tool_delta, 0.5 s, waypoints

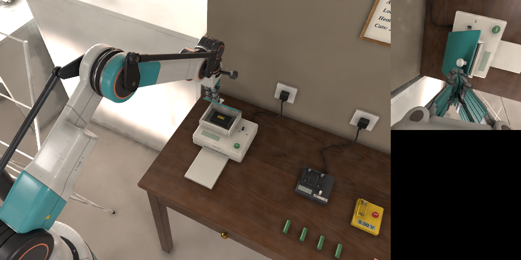R 56 961 934, 6 99 10, -47 12 -87, 0. Camera 1932, -1 78 62, 100 1 0

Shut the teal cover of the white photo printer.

R500542563489500500501
